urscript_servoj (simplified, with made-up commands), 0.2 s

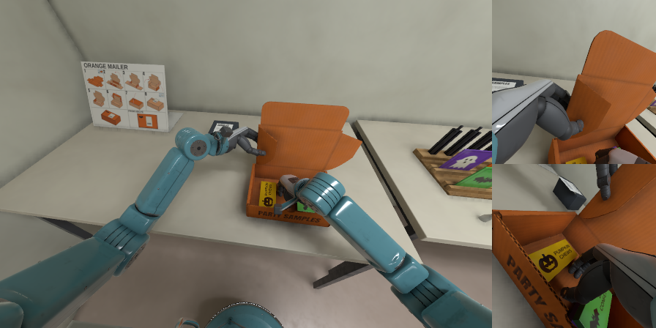R joints 38 24 -45 121 13 -91 42, 480 -96 18, 0 1 -100, 98 19 0, 31, tips 15 24 125, 21 70 126, 4 70 125. L joints 44 14 -28 102 46 -60 56, 574 -15 154, -4 -85 -53, -100 5 -1, 15, tips 13 -32 122, 21 -62 124, 4 -62 123. Torso joints 228. Base. Head 5 47. Camera 180 7 502, 68 6 -73, 9 -100 0
right: servoj([0.6558, 0.4105, -0.7781, 2.1063, 0.2309, -1.5930, 0.7263])
right: rq_move(172)
right: set_thumb([0.015, 0.024, 0.125])
right: set_index([0.021, 0.070, 0.126])
right: set_middle([0.004, 0.070, 0.125])
left: servoj([0.7726, 0.2384, -0.4944, 1.7875, 0.8031, -1.0439, 0.9691])
left: rq_move(215)
left: set_thumb([0.013, -0.032, 0.122])
left: set_index([0.021, -0.062, 0.124])
left: set_middle([0.004, -0.062, 0.123])
set_torso([0.228])
set_base([0.000, 0.000, 0.0000])
set_head([0.0856, 0.8193])

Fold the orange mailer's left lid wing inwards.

right: servoj([0.6377, 0.4165, -0.7904, 2.0946, 0.2112, -1.5684, 0.7301])
right: rq_move(170)
right: set_thumb([0.018, 0.023, 0.125])
right: set_index([0.021, 0.069, 0.125])
left: servoj([0.7703, 0.2748, -0.4684, 1.8150, 0.8409, -1.0637, 0.9643])
left: rq_move(225)
left: set_thumb([0.015, -0.035, 0.121])
left: set_index([0.020, -0.060, 0.123])
set_base([0.000, 0.000, 0.0001])
